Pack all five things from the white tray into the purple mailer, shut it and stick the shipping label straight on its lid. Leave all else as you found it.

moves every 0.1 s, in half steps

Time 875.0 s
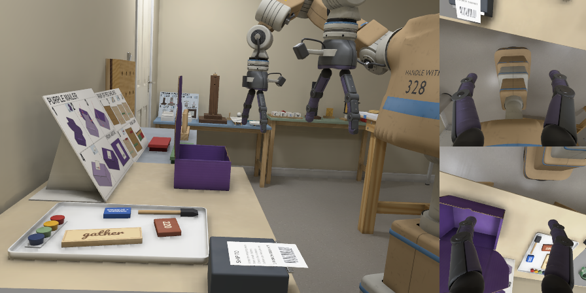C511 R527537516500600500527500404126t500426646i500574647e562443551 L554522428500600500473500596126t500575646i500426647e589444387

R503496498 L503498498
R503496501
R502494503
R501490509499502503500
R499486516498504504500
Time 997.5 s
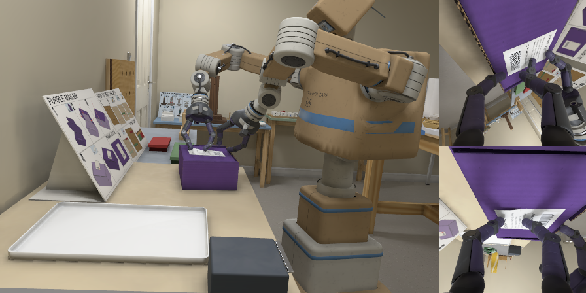C511 R487562552502586449599504511030t500477648i500524648e513486634 L509560550451575545414450490022t500519646i500480647e543484468

Rt500501500i500495501
Ri500494500
Rt500502499i500493500 L500498500
Rt500503499i500492500
Ri500491499
Rt500504499i500490499
Rt500505498i500490498
R499508503t500503498 L503484483500500493500
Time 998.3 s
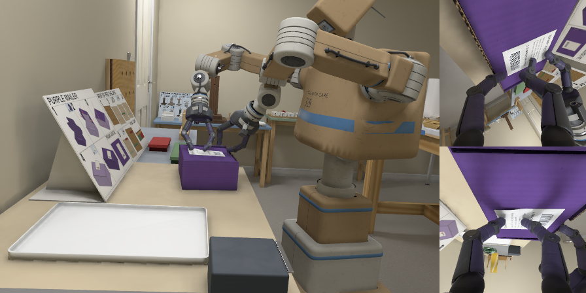C511 R487563552503586449599503511025t500480646i500522647e513486634 L509560549452575545414451491022t500519646i500481647e543484468

R499494503 L504460456499500481500
R514486503 L503452444500500478500t500507500i500493500
R541484506t500499500i500501500 L502460450500500483500
R556490510t500499501i500505501e508488526 L502468460500500486500
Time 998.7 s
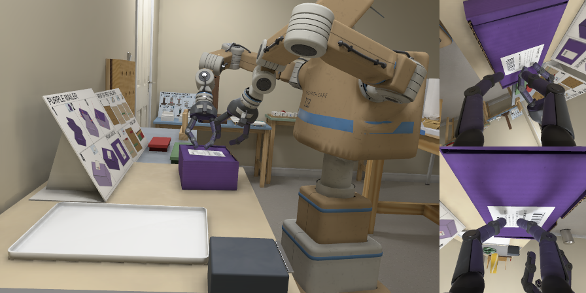C511 R492561553502587450599504510018t500481645i500515646e514485636 L509551539463581545408463490033t500525646i500475647e548478458

R558492511500498500500t500499501 L498472462498498487500
R544500508 L494470453500498486500
R521510502i500502500 L489462437499500481500
R509516499 L486456423498500479500e529476465
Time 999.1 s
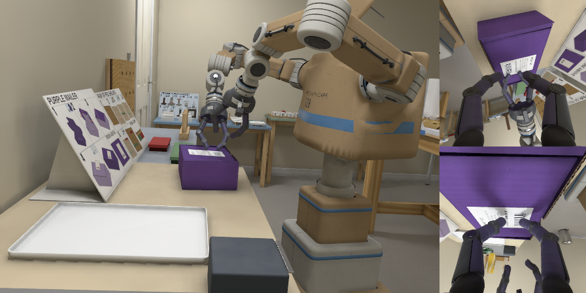C511 R499562554502587450599504511023t500480646i500519647e515484640 L507544527473586544404475490036t500526646i500474647e553474450

R502514499 L486454423498500479500e526476475
R503502501t500498500i500502500 L491462441500498483500e519482485
R504486502t500497500i500502500 L496484473
R504480481t500497500 L501496494498500497500
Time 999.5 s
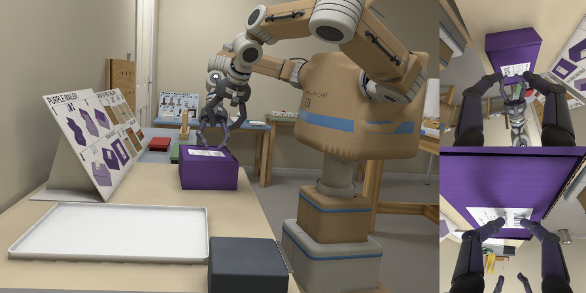C511 R499562554502587450599504511027t500478646i500521647e515485640 L505539517481588544402484489036t500526646i500474647e557470446

R508484444t500499500
R510496437
R508510466
R503516493
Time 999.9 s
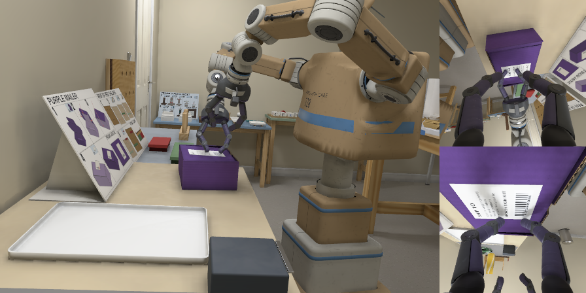C511 R500562544503587450599504511028t500477646i500522647e513485631 L505539516481588543402485489036t500526646i500474647e557470446

R502512503
R502500503t500499500i500502500
R503486501t500498500
R478478496
